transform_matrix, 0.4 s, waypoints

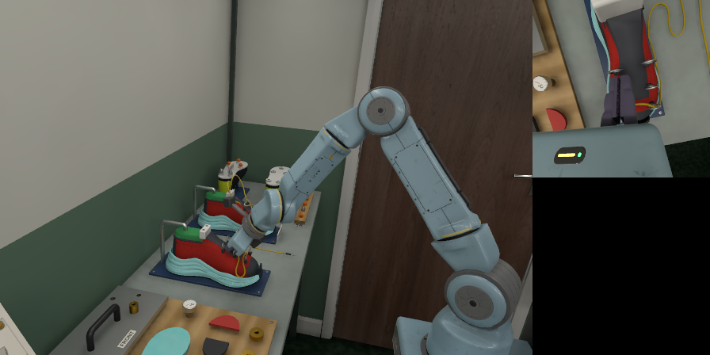R 627 -142 113, 64 -12 -76, -8 -99 9, 2. Camera 367 722 630, 19 -92 -33, -97 -22 7
matrix: 0.761 -0.084 0.643 0.627 -0.008 -0.993 -0.121 -0.142 0.649 0.087 -0.756 0.113; gripper: 0.002

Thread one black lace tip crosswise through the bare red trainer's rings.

matrix: 0.628 -0.086 0.773 0.629 -0.001 -0.994 -0.109 -0.142 0.778 0.068 -0.625 0.120; gripper: 0.000
